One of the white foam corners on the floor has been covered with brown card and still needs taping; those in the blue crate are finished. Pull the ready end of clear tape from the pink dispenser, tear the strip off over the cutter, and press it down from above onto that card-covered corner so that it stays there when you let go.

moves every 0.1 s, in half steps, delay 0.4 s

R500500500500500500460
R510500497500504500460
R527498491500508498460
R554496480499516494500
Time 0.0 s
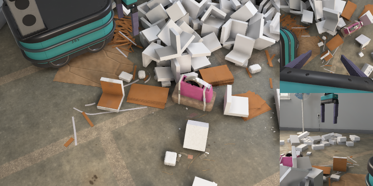C550 R472710523500600500549500413128e455636541

R579494469501524492460
R594494461501530492460
R602494458501534490469
R606492460499534490500
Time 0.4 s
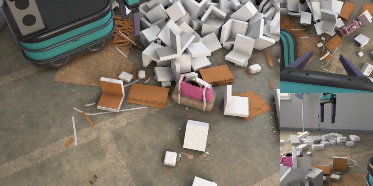C550 R478710520502600500543499410096e460636539

R606492458499534490500
R606492458501534490500
R604494458501532488500
R604494458499532488500
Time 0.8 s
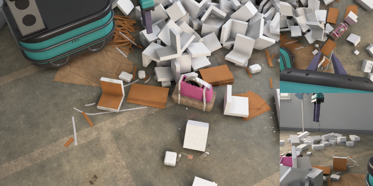C550 R502708510508600499517497402047e476636530

R604492460499534490500
R606492460499534490500
R604492458499534490500
R602492458501532490500
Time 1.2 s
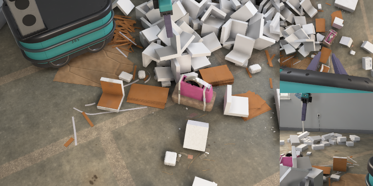C550 R524707501515599496492497400047e493635522

R600492461501532488500
R583496469499526490500
R558496477499518494500
R533498488500510496500
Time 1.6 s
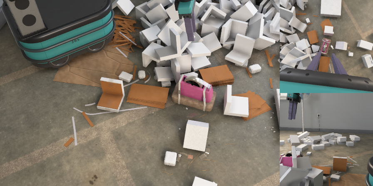C550 R544706493519598492470498405047e511635515

hold
R502500500
hold
hold
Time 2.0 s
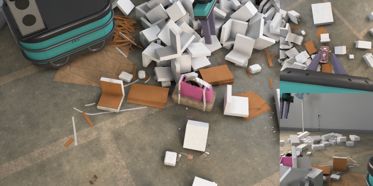C550 R557705488523597489456500410047e522635511

R500502500
R500510500e500510500
R500520500e500520500
R500530500e500530500
R500538500e500538500
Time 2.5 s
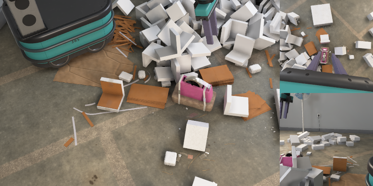C550 R557705488523597489456500410047e522635511

R500548500e500548502
R500550500e500550502
R500546500e500546500
R500544500e500544500
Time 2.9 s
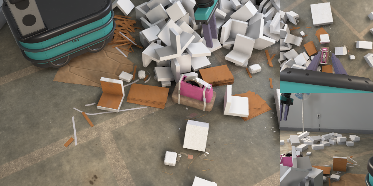C550 R557711488523597489456500410047e522641511

R500536500e500538500
R500540500e500540500
R500540500e498542500
R500542500e500542502
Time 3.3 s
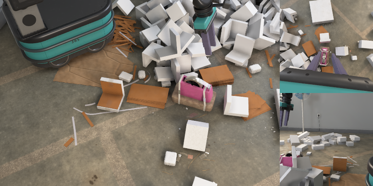C550 R557722488523597489456500410047e522651511

R500536500e498538500
R500538500e500538500
R500538500e502540502
R500542500e500542500
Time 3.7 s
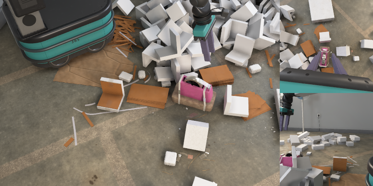C550 R557731488523597489456500410047e522660511

R500540502e500540502
R500536500e500536500
R500534500e500536500
R500540500e500540500
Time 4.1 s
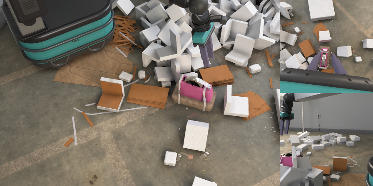C550 R557740488523597489456500410047e522669511

R500540500e500540500
R500538500e500538500
R500536500e500536500
R500532500e500534502
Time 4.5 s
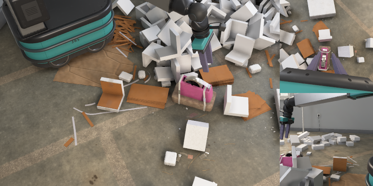C550 R557747488523597489456500410047e522677511

R500536500e500538500
R500538500e500540500
R500534500e502534500
R500522500
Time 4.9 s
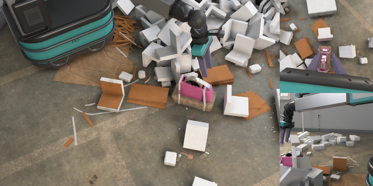C550 R557756488523597489456500410047e522685511

R500512500e502512502
hold
hold
hold
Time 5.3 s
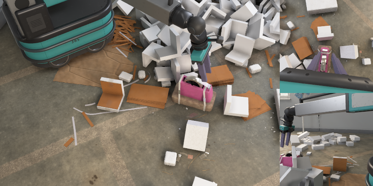C550 R557762488523597489456500410047e522692511

hold
R500510502498500496500
R499522506497498492500
R497538510495498489500
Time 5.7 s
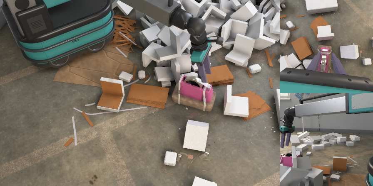C550 R557762488523597489456500410047e522692511

R499548510492496483500
R501548508492496485500
R504540504495498489500
R508532499497500490500
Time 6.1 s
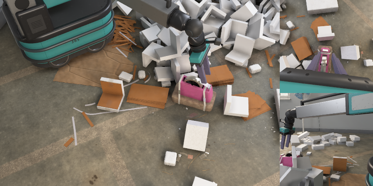C550 R557768489530595486457500410047e518697514

R508528497497500492500
R504518498
R502510500
hold
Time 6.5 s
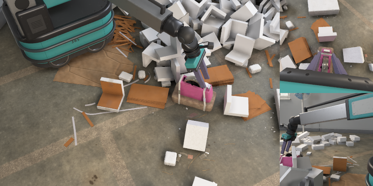C550 R558776490537591483459500409047e513707517

R500500500500500500460
R498500500500500500460
R500500500500500500460
R500500500
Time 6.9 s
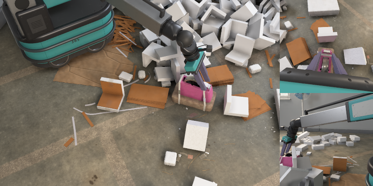C550 R559778490539591483459500409047e513710517

R500500500500500500462
hold
hold
hold
hold
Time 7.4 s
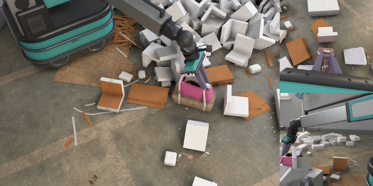C550 R558778489539590483459500409024e512710517

hold
R498498502503500510500
R498496502508500517500
R498494502508500519500
R498494500506500515500
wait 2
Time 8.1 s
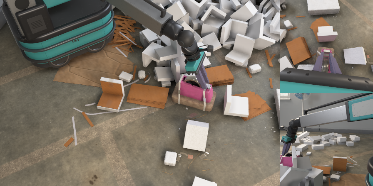C550 R558778490533593485459500409024e516708516

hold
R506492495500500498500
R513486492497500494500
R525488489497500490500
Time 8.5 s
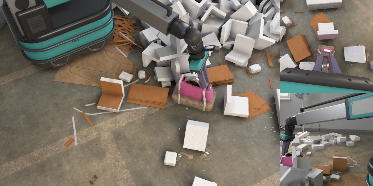C550 R558777490527596487459500409024e520706514

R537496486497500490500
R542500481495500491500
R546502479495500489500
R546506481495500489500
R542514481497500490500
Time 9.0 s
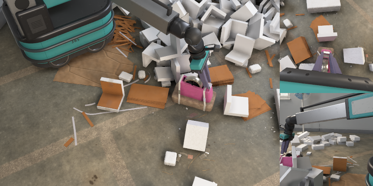C550 R562775488531594486459500409024e521705513

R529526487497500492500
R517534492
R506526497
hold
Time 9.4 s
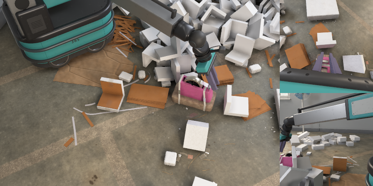C550 R571776484538591483459500409018e526709511

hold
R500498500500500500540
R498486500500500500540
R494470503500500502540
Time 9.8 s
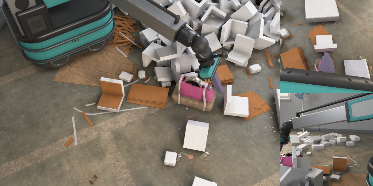C550 R575782482540590482459500409000e527714510

R481452508500500504540
R464448516500500504540
R444464524502500504531
R433492530503500506500
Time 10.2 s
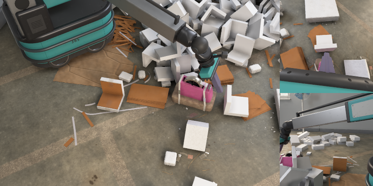C550 R574779482540590482459500409000e527711510

R444512524
R464522516500500500500
R485530508500500496500
R498532502498500496500
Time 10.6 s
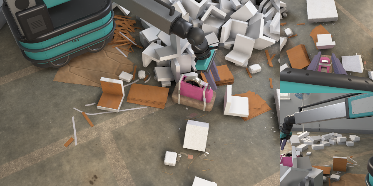C550 R565771486537591483459500409046e518704515

R504522500
R502512500
hold
hold
